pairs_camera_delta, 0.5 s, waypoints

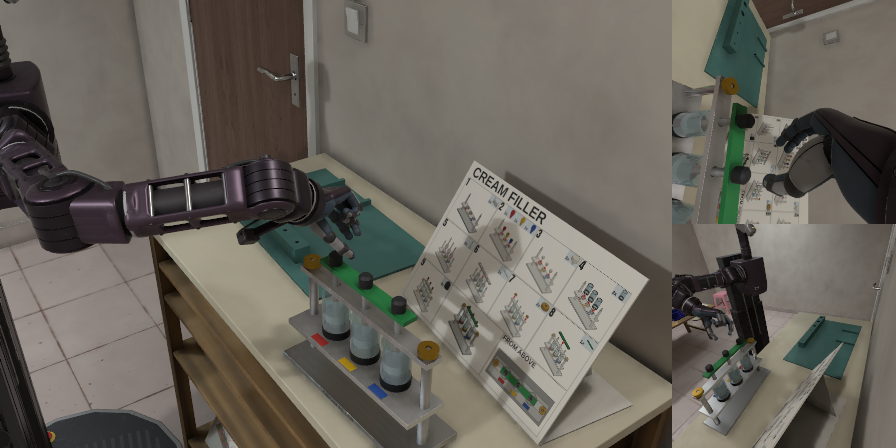R 20 26 1052, 59 68 43, 10 -59 80, 35, tips 13 15 104, 20 63 105, 5 63 105, -9 34 55, -18 33 50. Base. Camera 862, -1 -85 -52

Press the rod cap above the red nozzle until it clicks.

position x=-16 y=-10 z=+40 rotation rx=+11.4 ry=+13.9 rz=+44.7 grip=+1 thumb thumb_x=+0 thumb_y=+0 thumb_z=+0 index index_x=+0 index_y=+0 index_z=+0 middle middle_x=+0 middle_y=+1 middle_z=+0 ring ring_x=+0 ring_y=+0 ring_z=+0 little little_x=+1 little_y=-1 little_z=-1 | base forward=+0 left=+0 turn_left=+0.0
